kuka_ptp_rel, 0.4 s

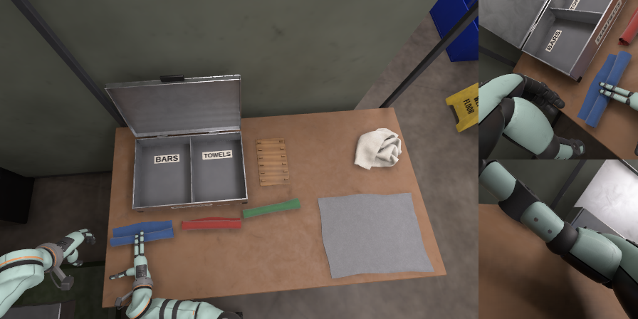R joints 74 0 -84 65 21 -82 136, 554 163 827, 45 22 -87, 89 -7 45, 81, tips 103 3 28, 23 121 81, 5 131 83. L joints 115 68 -96 88 127 -80 49, 562 228 1093, -26 8 -96, -93 26 27, 45, tips 13 -11 105, 18 -68 106, 3 -68 105. Torso joints 237. Base. Camera 504 -189 1891, 34 -3 -94, -8 -100 0

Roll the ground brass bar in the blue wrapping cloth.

R: PTP_REL {A1 1.82, A2 -2.07, A3 -0.24, A4 -8.39, A5 -1.06, A6 7.65, A7 -2.61}
L: PTP_REL {A1 0.05, A2 0.05, A3 0.00, A4 0.09, A5 -0.01, A6 -0.01, A7 0.06}
L: GRIP(45.1)
